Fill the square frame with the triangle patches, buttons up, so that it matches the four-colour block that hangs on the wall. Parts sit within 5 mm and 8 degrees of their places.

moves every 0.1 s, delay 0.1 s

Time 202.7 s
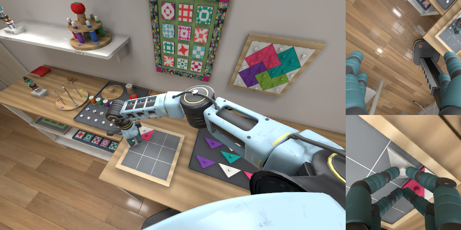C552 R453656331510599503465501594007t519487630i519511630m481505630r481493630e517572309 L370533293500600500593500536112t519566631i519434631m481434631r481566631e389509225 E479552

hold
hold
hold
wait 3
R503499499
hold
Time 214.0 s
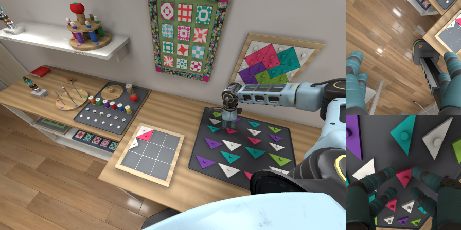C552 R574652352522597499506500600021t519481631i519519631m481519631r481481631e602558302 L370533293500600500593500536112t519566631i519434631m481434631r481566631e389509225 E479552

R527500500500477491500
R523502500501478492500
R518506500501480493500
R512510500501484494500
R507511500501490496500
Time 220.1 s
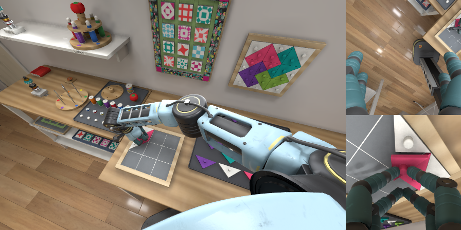C552 R462656335530594516453500588008t519488631i519513631m481506630r481493630e513575306 L370533293500600500593500536112t519566631i519434631m481434631r481566631e389509226 E479552

hold
hold
R503499500
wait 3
R502501499501501501500
R502502500
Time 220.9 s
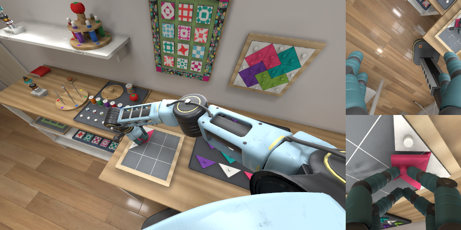C552 R462656335530594516453500588008t519488631i519513631m481506630r481493630e514575306 L370533293500600500593500536112t519566631i519434631m481434631r481566631e389509226 E479552

R502505500501501501500
R501506500
R499506500
R498504501t500503499i500496499m500497499r500503499
R498502501500499500500t500501500i500499500m500499500r500501500
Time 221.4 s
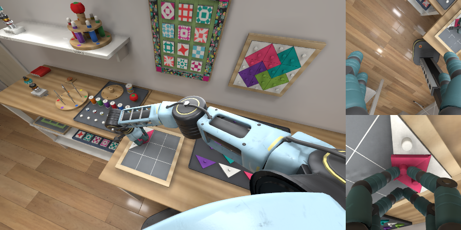C552 R461659335530594516454499589008t519488631i519513631m481506630r481493630e512576305 L370533293500600500593500536112t519566631i519434631m481434631r481566631e389509226 E479552

R499501501t500499500i500501500m500501500r500499500
R501499500t500497500i500503500m500503500r500497500
R502497499t500495500i500505500m500505500r500495500
R502497499t500493500i500507500m500511500r500491500
Rt500496500i500503500
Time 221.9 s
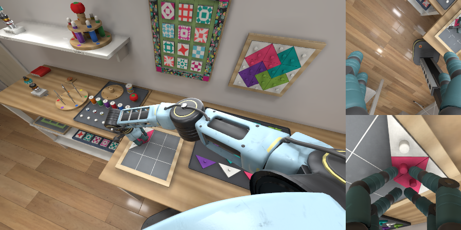C552 R461659336530594517453499588019t519483631i519518631m481511631r481488630e512576304 L370533293500600500593500536112t519566631i519434631m481434631r481566631e389509226 E479552

Rr500494500
Rm500504500
hold
hold
R502493499
R503486500500501501500
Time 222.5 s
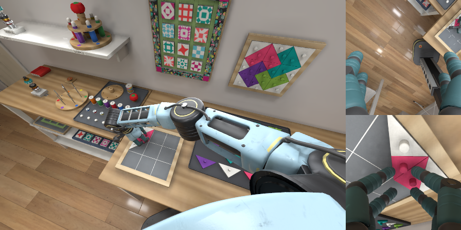C552 R461658336530594517453499588022t519481631i519519631m481519631r481482631e512576304 L370533293500600500593500536112t519566631i519434631m481434631r481566631e389509226 E479552

R511481502500506501500
R521480504499512502500
R538486509499520503500
R553492513498526504500
R567497517498529504500
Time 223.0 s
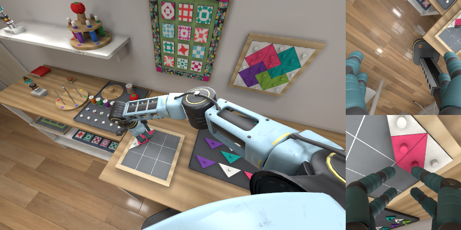C552 R470652338529595511470498595022t519481631i519519631m481519631r481482631e524572314 L370533293500600500593500536112t519566631i519434631m481434631r481566631e390509226 E479552

R575499520498531504500
R579499521499531504500
R581500521499532504500
R581500520500532505500
R581500520500532505500
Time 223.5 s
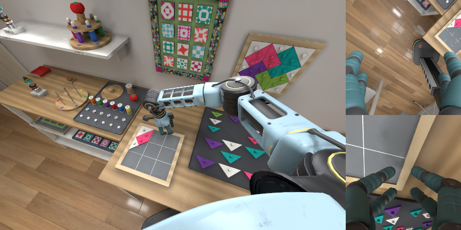C552 R500652346524597498512499599022t519481631i519519631m481519631r481482631e553570321 L370533293500600500593500535112t519566631i519434631m481434631r481566631e389509225 E479552

R581500521501531504500
R580500521501531504500
R580500521501531504500
R579500521502531504500
R579500521502531503500
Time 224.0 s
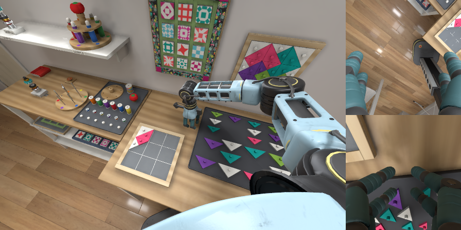C552 R531653355515598490553500585022t519481631i519519631m481519631r481482631e579567316 L370533293500600500593500536112t519566631i519434631m481434631r481566631e389509225 E479552

R577500521503531503500
R572501520503532503500
R564503517503531503500
R551507513503527502500
R537511509503522501500
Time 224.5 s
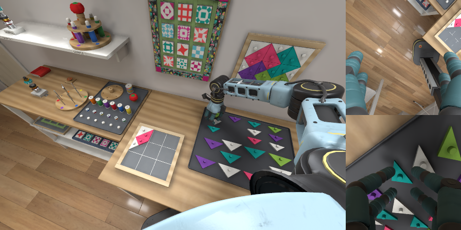C552 R558654362506599489584501555022t519481631i519519631m481519631r481482631e591566309 L370533293500600500593500536112t519566631i519434631m481434631r481566631e389509226 E479552

R522512505502515500500
R510510502502508500500
R503507500
hold
hold
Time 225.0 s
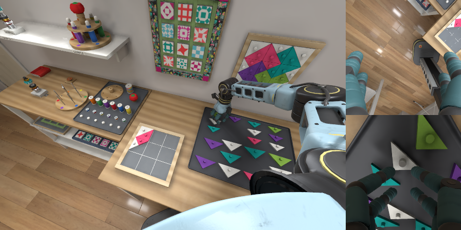C552 R564658364505599491590500543022t519481631i519519631m481519631r481482631e592567308 L370533293500600500593500536112t519566631i519434631m481434631r481566631e389509225 E479552

hold
R500499499
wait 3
R499499498
R498499498
hold
hold
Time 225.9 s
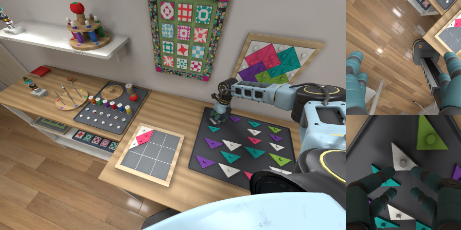C552 R564658364505599491590500544022t519481631i519519631m481519631r481482631e592567308 L370533293500600500593500536112t519566631i519434631m481434631r481566631e389509226 E479552

R500499499
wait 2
R501507499
R501514499
R501517499
R501514499t500505500i500495500m500496500r500504500
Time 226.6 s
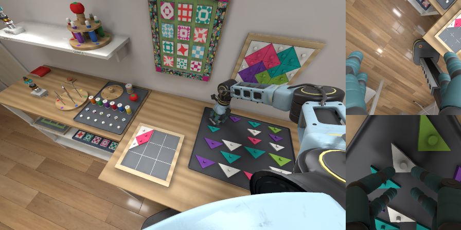C552 R564661364505599491590500544022t519481631i519519631m481519631r481482631e591569309 L370533293500600500593500536112t519566631i519434631m481434631r481566631e389509226 E479552

R500509499
Rt500505500i500495500m500496500
Rt500505500i500495500m500496500r500504501
Rt500505500i500495500m500496500r500504501
Rt500501500i500499500m500496500r500504500
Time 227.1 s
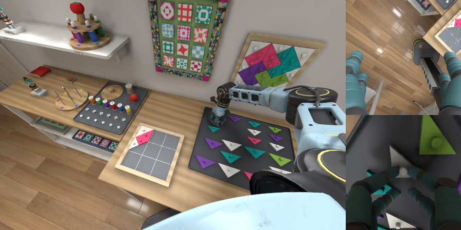C552 R564663364505599491590500544009t519488632i519513632m481513631r481488631e590570309 L370533293500600500593500536112t519566631i519434631m481434631r481566631e389509226 E479552

Rt500499500m500496501r500505500
Rm500496500r500505499
Rm500495500r500505500
Rm500495500r500505500
Rt500502499i500497499m500498499r500501500
Rt500506498i500492497m500494497r500505497
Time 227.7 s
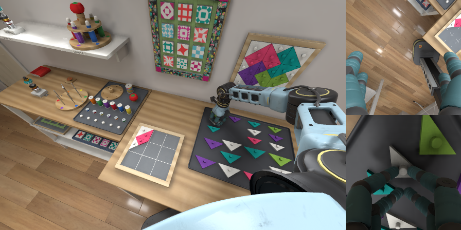C552 R564663364505599491590500544011t519486631i519513632m481508631r481493631e590570309 L370533293500600500593500536112t519566631i519434631m481434631r481566631e389509225 E479552

Rt500509497i500487495m500490495r500510495
R500496499t500509496i500486494m500489494r500511494
R500489499i500485494m500489495
R497481498r500511495
R489473496t500508497m500489495
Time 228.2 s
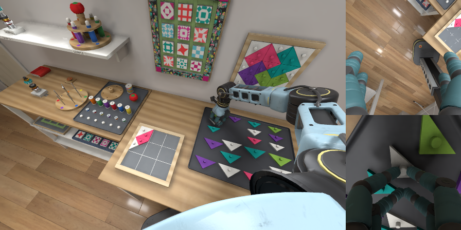C552 R564662364505599491590500544007t519489630i519512631m481506630r481495630e591569309 L370533293500600500593500536112t519566631i519434631m481434631r481566631e389509225 E479552

R477471492i500486494e502487503
R463473488
R451479485
R441487482
R435493481
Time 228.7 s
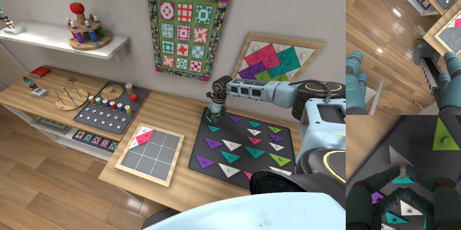C552 R551652361505599491590499544007t519488631i519512631m481506630r481495630e590565310 L370533293500600500593500536112t519566631i519434631m481434631r481566631e389509226 E479552

R432497479
R431499479
R431499479
R431499479
R431499479
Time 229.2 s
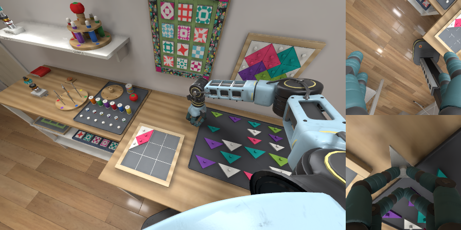C552 R521651352505599491590499544007t519488631i519512631m481506630r481495630e577568317 L370533293500600500593500536112t519566631i519434631m481434631r481566631e389509225 E479552

R431499479
R431499479e449506510
R434499480
R438499482
R448502484
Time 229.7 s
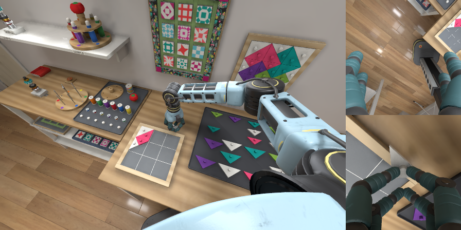C552 R497651345505599491590499544007t519488631i519512631m481506630r481495630e558571320 L370533293500600500593500536112t519566631i519434631m481434631r481566631e389509225 E479552

R460506487
R475512491
R487517495
R496517498
hold
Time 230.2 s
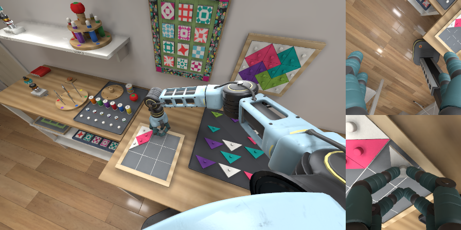C552 R483656341505599490590499544007t519488631i519512631m481506630r481495630e547574319 L370533293500600500593500536112t519566631i519434631m481434631r481566631e389509225 E479552

R501505499
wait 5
R502500500
hold
hold
hold
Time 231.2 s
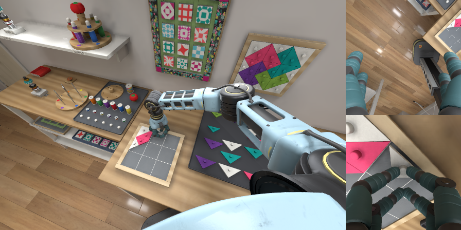C552 R483657341505599491590500544007t519488631i519512631m481506630r481495630e547575319 L370533293500600500593500536112t519566631i519434631m481434631r481566631e389509225 E479552

R502501500500501501500
R502503500
R502505499
R502507499
R501506500
R501505501t500506498i500489495m500492496r500508496
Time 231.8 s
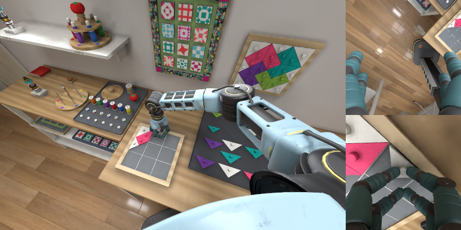C552 R483659342504599491590500543007t519488631i519512631m481506630r481495630e547576319 L370533293500600500593500536112t519566631i519434631m481434631r481566631e389509225 E479552

Rt500502500i500496499m500497499r500503499
R501501501t500499500i500501500m500501500r500499500
R501499500t500497500i500504500m500503500r500497500
R501497500t500495500i500505500m500505500r500495500
Rt500492500i500507500m500510500r500489500
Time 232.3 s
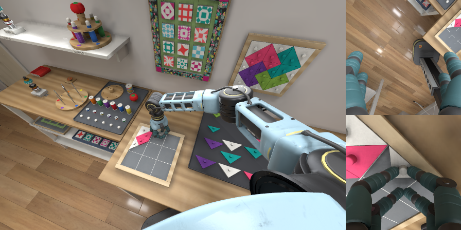C552 R483660342504599491590500543012t519486631i519514631m481508631r481492631e546576319 L370533293500600500593500536112t519566631i519434631m481434631r481566631e389509225 E479552

Rt500496500i500504500
Rt500499500
hold
Rm500502500r500498500
hold
R501496499
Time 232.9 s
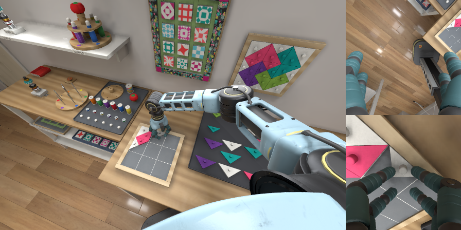C552 R483660342504599491590500543021t519481631i519519631m481518631r481482631e547576319 L370533293500600500593500536112t519566631i519434631m481434631r481566631e389509225 E479552

R501490499
R505484498500503500500
R511481495500507500500
R522483490500513500500
R535489485500519500500
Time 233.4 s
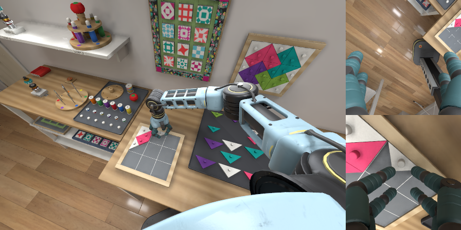C552 R487654341503600491594500535021t519481631i519519631m481519631r481481631e552574320 L370533293500600500593500536112t519566631i519434631m481434631r481566631e389509225 E479552

R547495481500523500500
R556498477499526500500
R561500475499526500500
R564500475499527500500
R565500474499527500500
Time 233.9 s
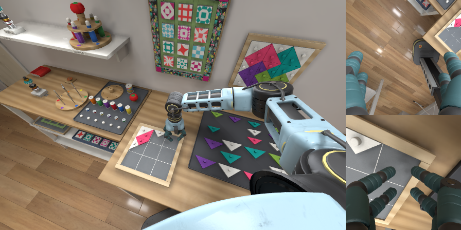C552 R506653333500600491600501504021t519481631i519519631m481519631r481481631e575571317 L370533293500600500593500536112t519566631i519434631m481434631r481566631e389509225 E479552

R565500474499527500500
R565500474499526500500
R566500475499526499500
R565500476499526499500
R565500476499526499500
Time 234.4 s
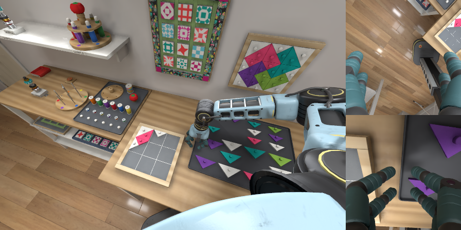C552 R534653322496600491593501464021t519481631i519519631m481519631r481481631e599566303 L370533293500600500593500536112t519566631i519434631m481434631r481566631e389509226 E479552

R565500476499526500500
R565500476499526500500
R565500476499527500500
R565500477499527499500
R565500477499526499500
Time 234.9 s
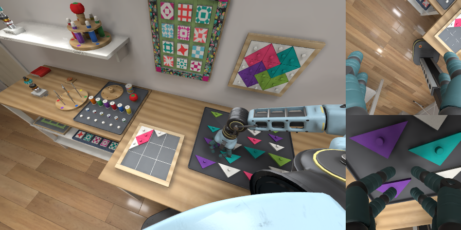C552 R558653314493599492577501436021t519481631i519519631m481519631r481481631e614555284 L370533293500600500593500536112t519566631i519434631m481434631r481566631e389509226 E479552

R565500477500526499500
R565499478500526500500e513473452
R565499478500526500500
R565499478500526500500
R566500478500526500500
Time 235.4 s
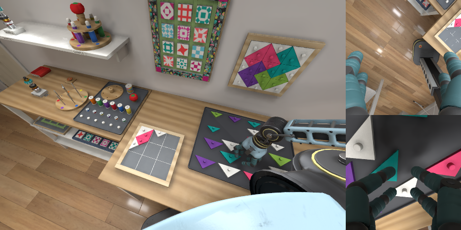C552 R584653306490599495549500413021t519481631i519519631m481519631r481481631e620543265 L370533293500600500593500536112t519566631i519434631m481434631r481566631e388509226 E479552

R566500478500526499500
R567500479500526499500
R565500479499526499500e499490472
R561500481500526500500
R551503484500525500500
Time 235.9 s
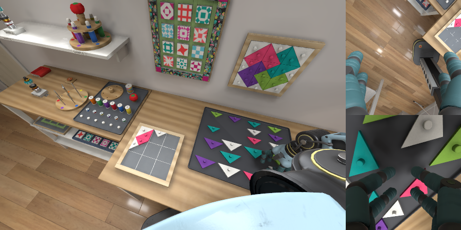C552 R609654298489599498514500401021t519481631i519519631m481519631r481481631e619538253 L370533294500600500593500535112t519566631i519434631m481434631r481566631e388509226 E479552

R540508488500522500500
R526511492500516499500
R514512496
R506509498500504499500
hold
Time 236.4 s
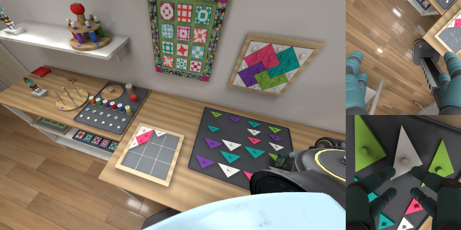C552 R620658295489599501493500400021t519481631i519519631m481519631r481481631e619540252 L370533294500600500593500536112t519566631i519434631m481434631r481566631e388509226 E479552

hold
hold
hold
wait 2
R498500499
hold
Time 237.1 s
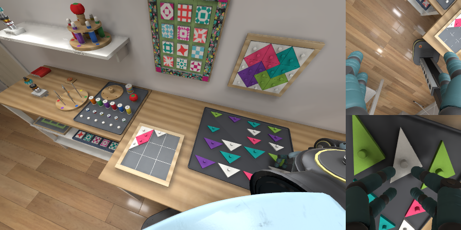C552 R620658295490599501493500400021t519481631i519519631m481519631r481481631e620540252 L370533294500600500593500536112t519566631i519434631m481434631r481566631e388509226 E479552

hold
hold
hold
R500506498
R501512498
R501515498
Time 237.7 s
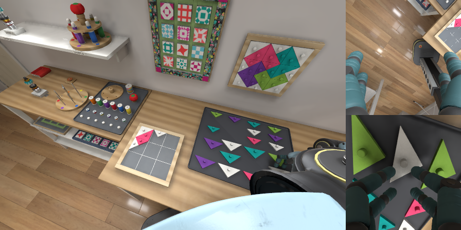C552 R620660295489599501493500400021t519481631i519519631m481519631r481481631e620541254 L370533294500600500593500536112t519566631i519434631m481434631r481566631e388509226 E479552

R501513499t500505500i500494500m500496500r500504500
R500509499
Rt500505500i500494500m500496500r500504500
Rt500505500i500494500m500496500r500504500
Rt500505500i500494500m500496501r500504501
